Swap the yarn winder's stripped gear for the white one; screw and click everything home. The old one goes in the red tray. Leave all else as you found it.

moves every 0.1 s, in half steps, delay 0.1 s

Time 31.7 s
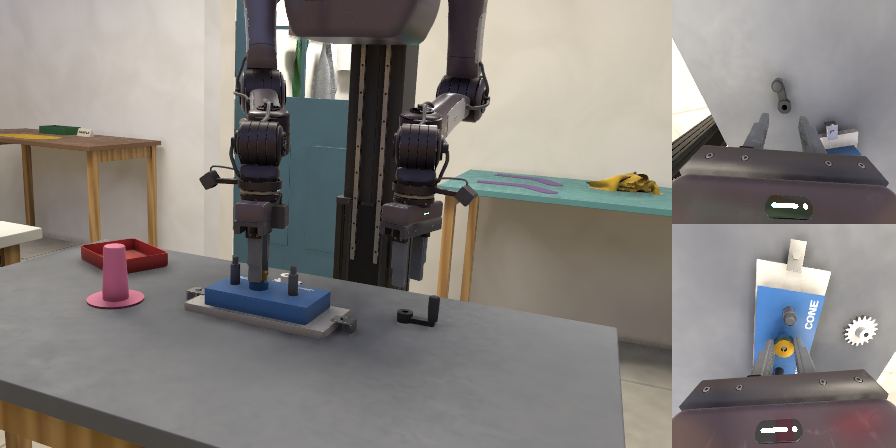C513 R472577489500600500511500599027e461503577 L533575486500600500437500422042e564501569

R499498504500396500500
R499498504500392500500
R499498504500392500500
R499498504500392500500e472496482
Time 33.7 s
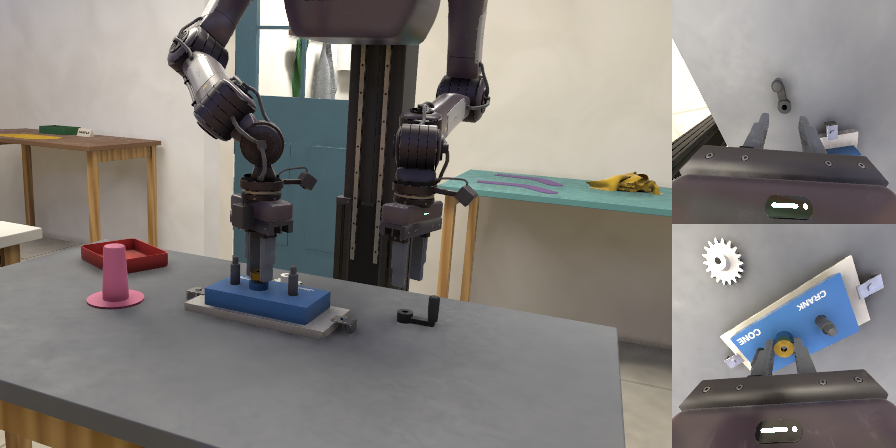C513 R472577489500600500574500432027e434488551 L533575486500600500437500422042e564501569

R495498504500392500500
R497498503500392500500
R497498503500392500500
R497498503500392500500
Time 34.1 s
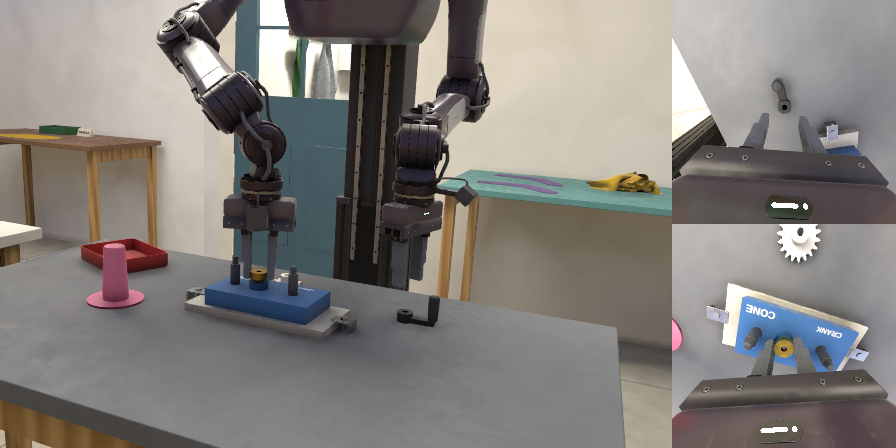C513 R472577489500600500598500519027e430480544 L533575486500600500437500422042e564501569

R497498503500392500500
R497498503500394500500
R498498505500392500500
R498498505500392500500
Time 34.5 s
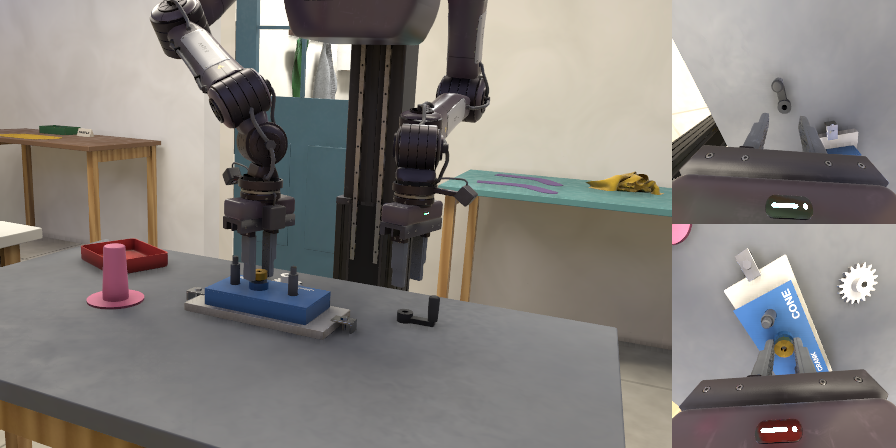C513 R472577488500600500562500579027e429476540 L533575486500600500437500422042e564501569

R498498505500392500500
R498498505502402499500
R498498505502442499500
hold
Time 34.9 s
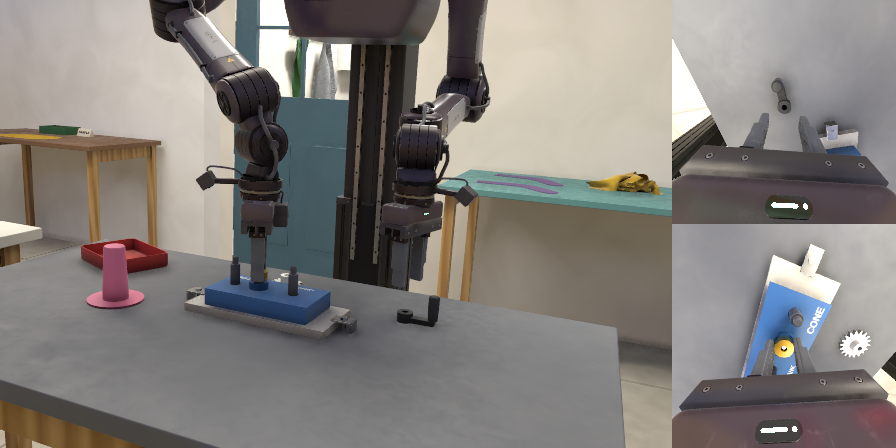C513 R472577488500600500492500600027e428469535 L533575486500600500437500422042e564501569

hold
R498498507500500500510
R498498507500500500509
hold
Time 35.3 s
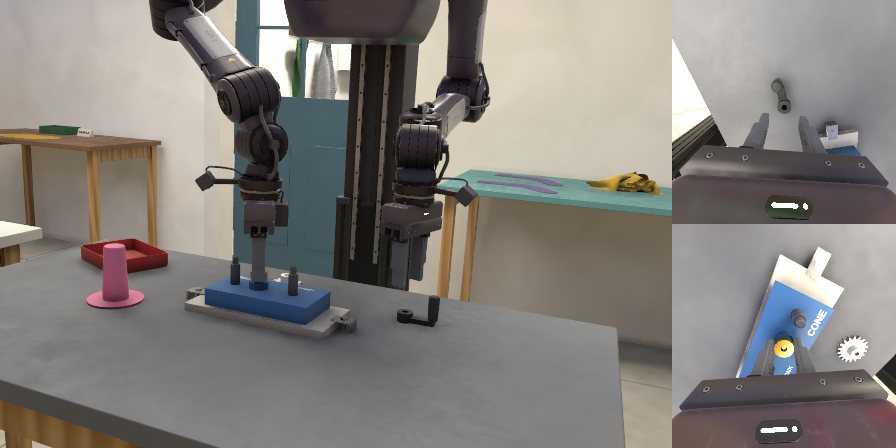C513 R472577488500600499489501599027e428468535 L533575486500600500437500422042e564501569

hold
hold
R500498500500528500500
R502500499500572500500
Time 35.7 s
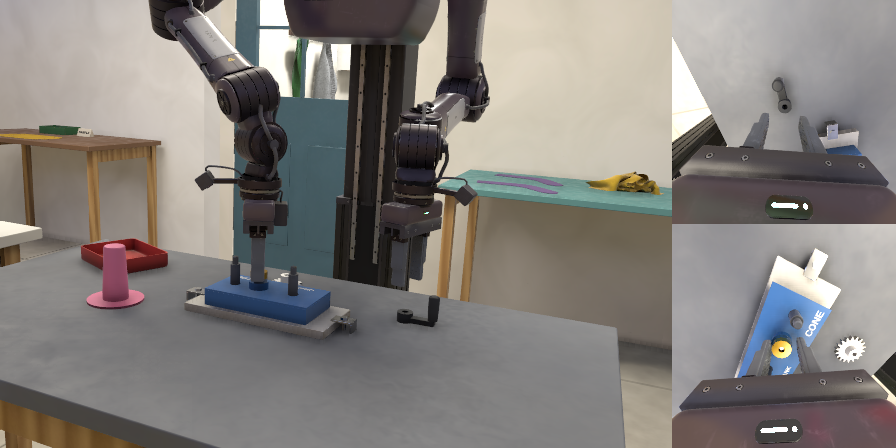C513 R471577489500600500492500600036e428468535 L532575487500600500437500422042e564501569

R501500502500600500500
R499498503500606500500
R499498503500606500500e503534527
R499500504500608500500
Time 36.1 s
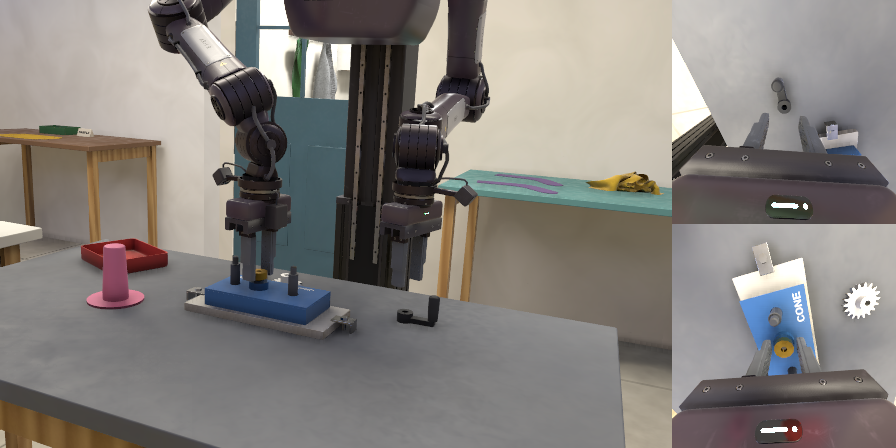C513 R472577489500600500562500579036e428473539 L532575486500600500437500422042e564501569

R499500504500608500500
R501498502498606501500
R501498502498606501500
R501500502500606500500
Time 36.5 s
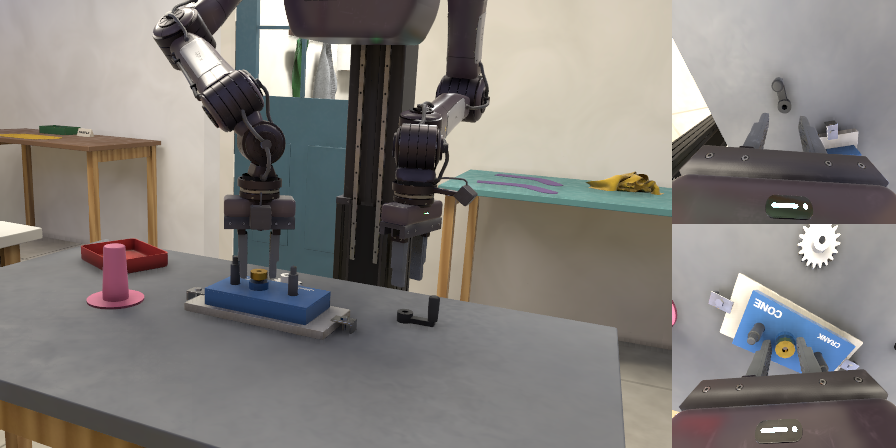C513 R472577489500600500600500508036e429481545 L532575487500600500437500422042e564501569

R501500502500606500500
R501498502500606500500
R501498502500606500500
R501500502500606500500
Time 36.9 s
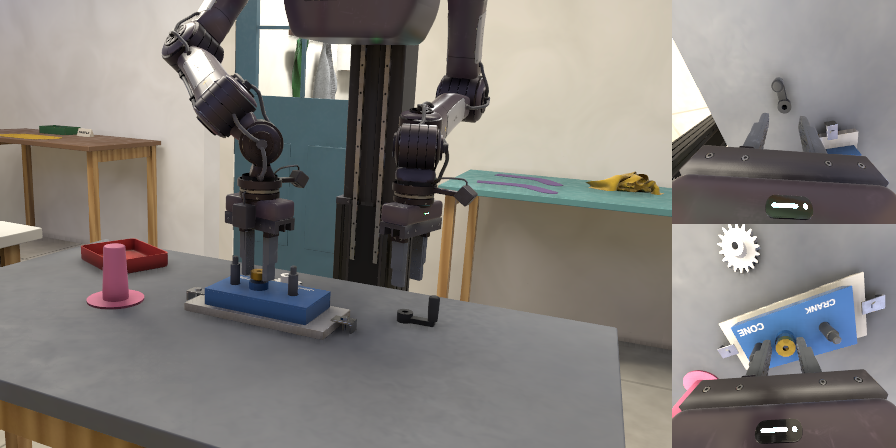C513 R471577489500600500573500432036e432486550 L532575487500600500437500422042e564501569

R501498502500606500500e525528527
R501498502500606500500
R501500502500606500500
R501498502501606502500
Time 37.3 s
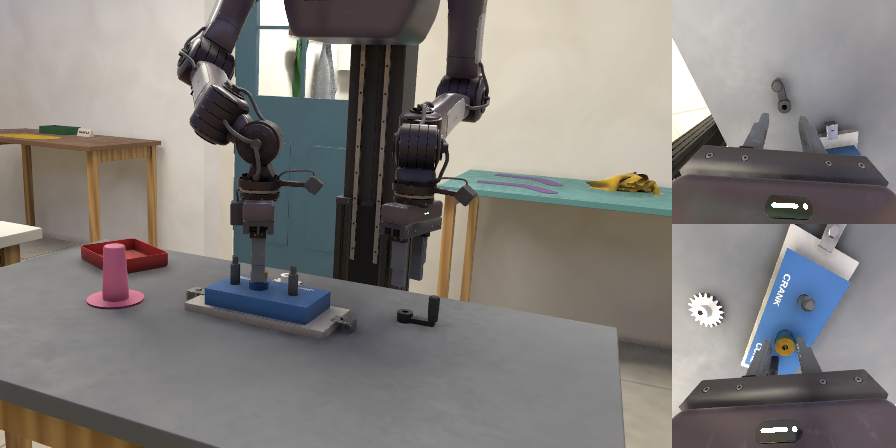C513 R472577489500600500500500400036e436492556 L532575486500600500437500422042e564501569

R501498502501606502500
R499500503498606501500
R501500502498606501500
R501498502500606500500
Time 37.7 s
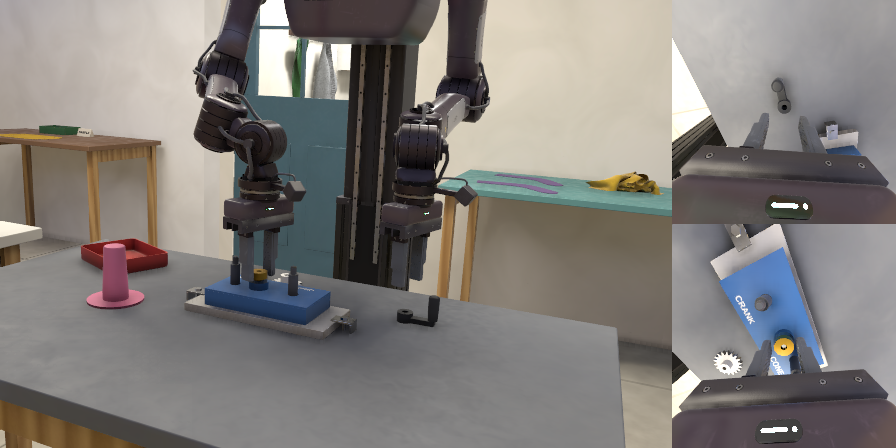C513 R472577489500600500426500432036e443498563 L532575486500600500437500422042e564501569

R501498502500606500500
R501498502500606500500
R499500503500606500500
R498500501498606501500
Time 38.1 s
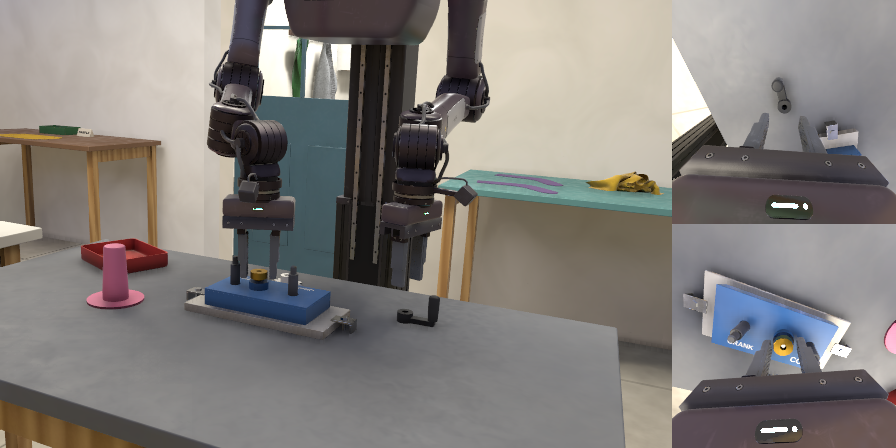C513 R472577489501600501400501509036e450502570 L532575487500600500437500422042e564501569

R500498500498604501500
R501498502500604500500
R499498503501606502500
R500498500501606502500
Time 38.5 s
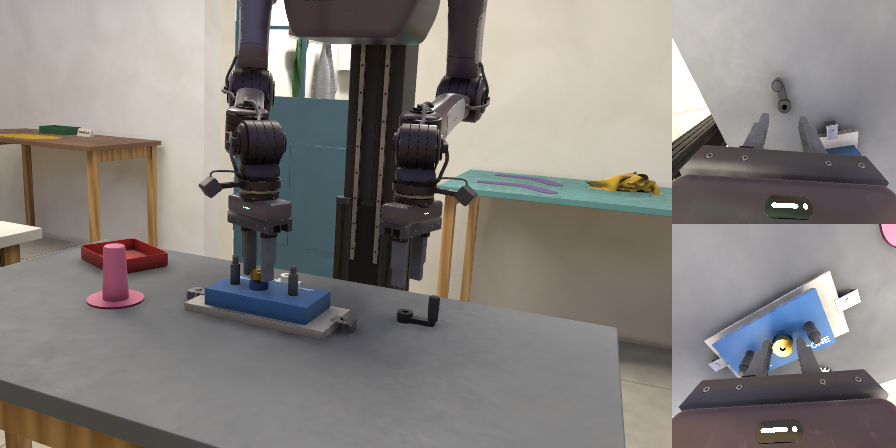C513 R472577489501600501438500579036e456503575 L532575487500600500437500422042e564501569

R501500502498606501500
R499500503498606501500
R499498503500576500500
R499498503500532500500
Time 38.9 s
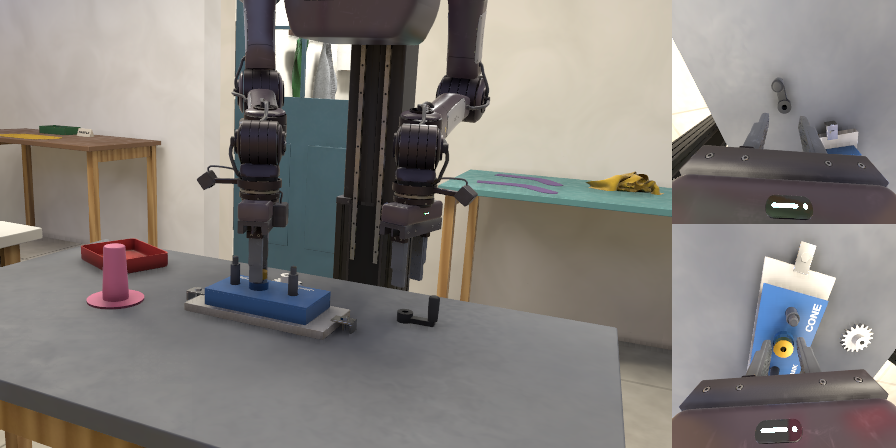C513 R472577489501600500513500599036e460503577 L532575486500600500437500422042e564501569

hold
hold
R500498500500500500464
hold
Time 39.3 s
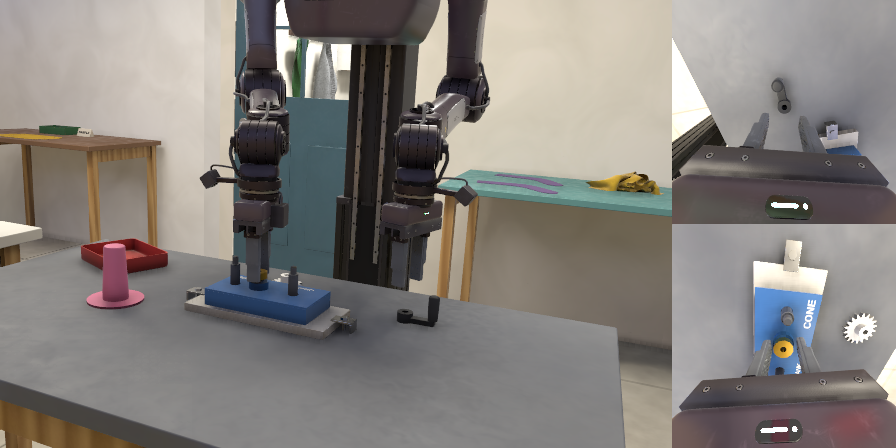C513 R472577489500600500520500598036e461503577 L532575486500600500437500422042e564501569

hold
hold
hold
hold
hold
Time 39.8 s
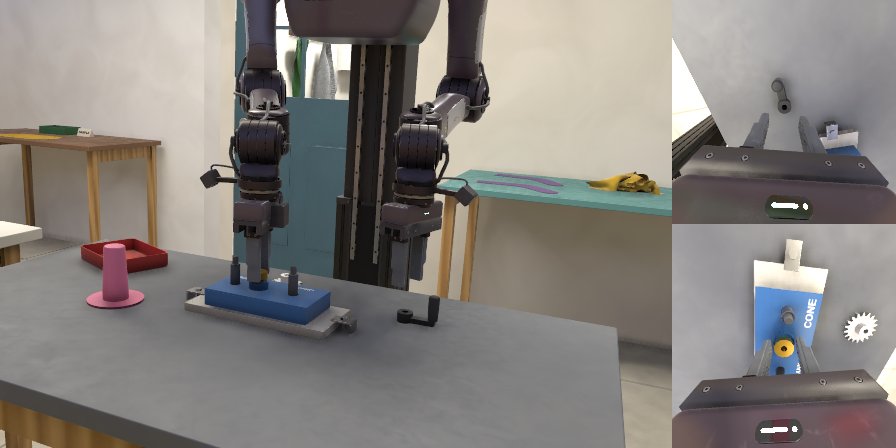C513 R472577489501600500521500598028e461503576 L533575486500600500437500422042e564501569

hold
R499500503498488501500
R499500503498450501500
R499498503500412500500
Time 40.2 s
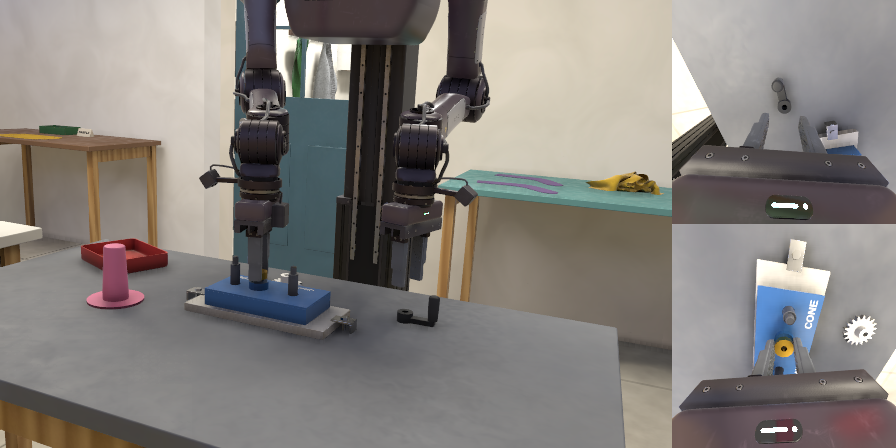C513 R472577489500600500512500599026e461503577 L533575486500600500437500422042e564501569

R499498504500396500500
R499498504500392500500
R499498504500392500500e472496487
R498498505498394501500
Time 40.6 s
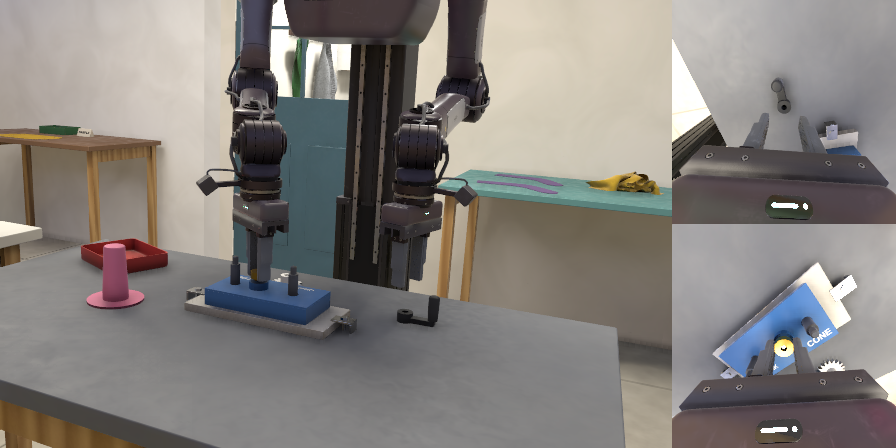C513 R472577489500600500437500578025e457503576 L532575486500600500437500422042e564501569

R498498505498394501500
R498498505500392500500
R498498505500392500500
R498498505500394500500
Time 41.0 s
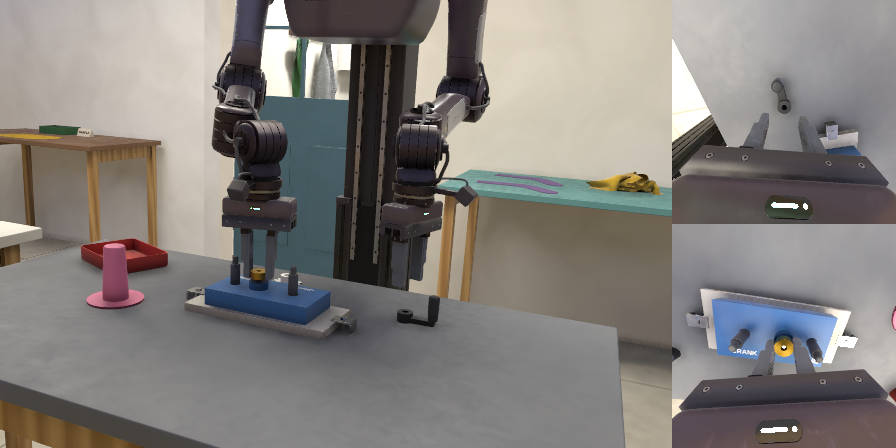C513 R472577488500600500400500506025e452502572 L533575486500600500437500422042e564501569

R498498505501394502500
R498498505501394502500
R498498505500392500500
R498498505500392500500
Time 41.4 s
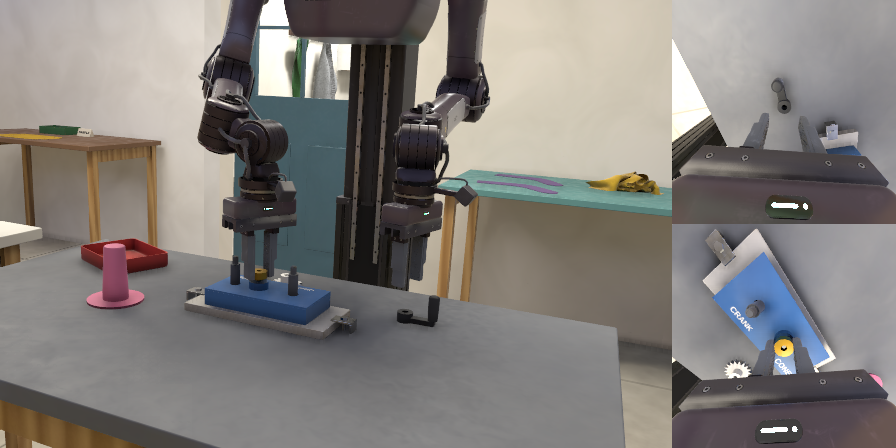C513 R472577488500600500427500431025e446499566 L532575486500600500437500422042e564501569

R498498505498394501500
R498498505498394501500
R498498505500392500500
R498498505500392500500
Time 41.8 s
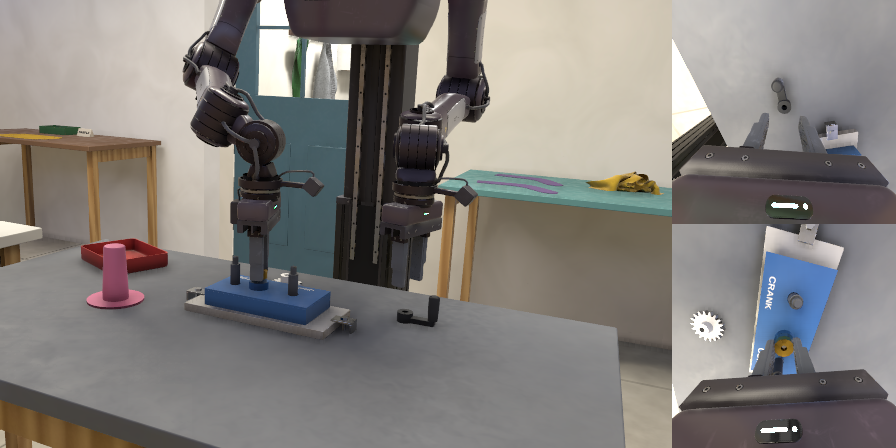C513 R472577488500600500501500400025e438494558 L533575486500600500437500422042e564501569

R498498505498394501500
R498498505498394501500
R498498505500392500500
R498498505500392500500
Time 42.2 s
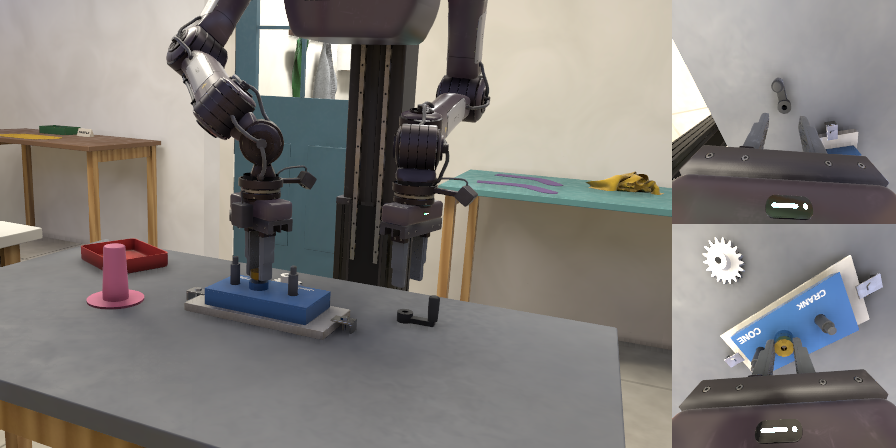C513 R472577488500600500574500433025e433488551 L533575486500600500437500422042e564501569

R498498505500392500500
R498498505500394500500
R498498505500394500500
R498498505500392500500
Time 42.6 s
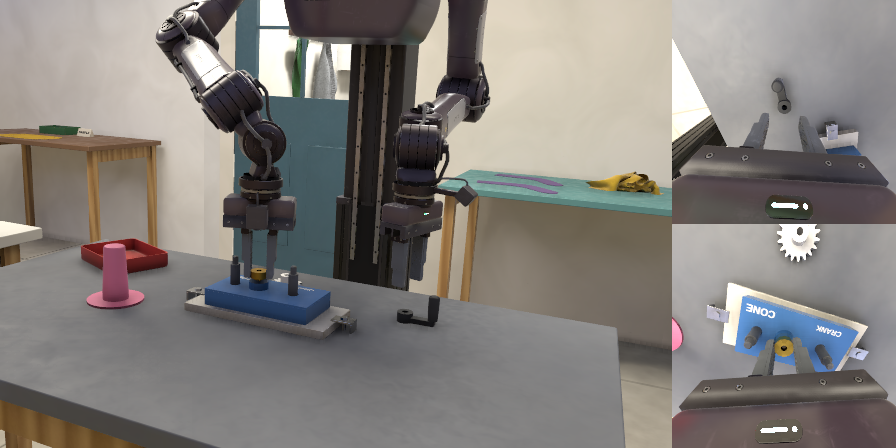C513 R472576488500600500598500518025e430480544 L533575486500600500437500422042e564501569

R498498505500392500500
R498498505500392500500
R498500505500392500500
R498500505500392500500
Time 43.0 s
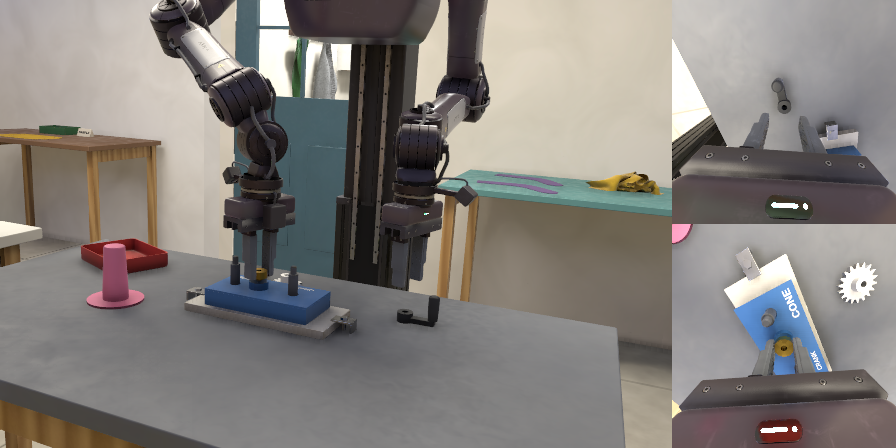C513 R472576488500600500561500579025e428475540 L533575486500600500437500422042e564501569

R498498505500394500500
R496500506500404500500
R496500506500442500500
hold
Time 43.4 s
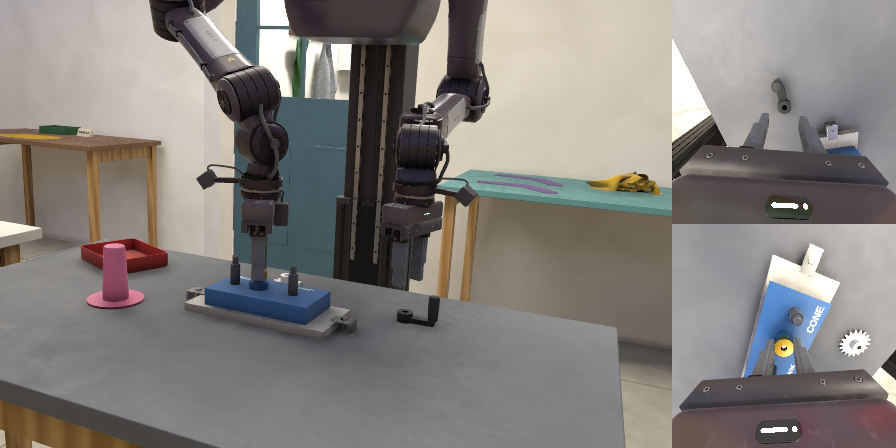C513 R472576488500600500492500600025e428469535 L533575486500600500437500422042e564501569

hold
R499498503500500500500
hold
hold
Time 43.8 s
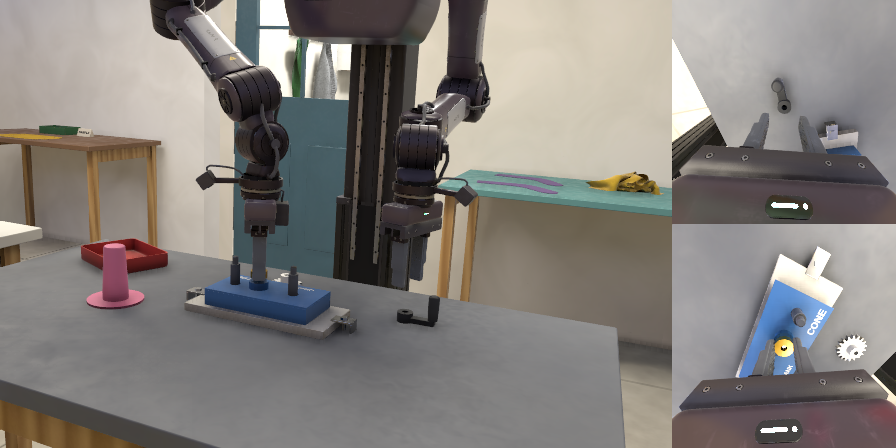C513 R472576488500600500489500599025e428468535 L532575486500600500437500422042e564501569

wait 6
R499498503500500500511
hold
hold
hold
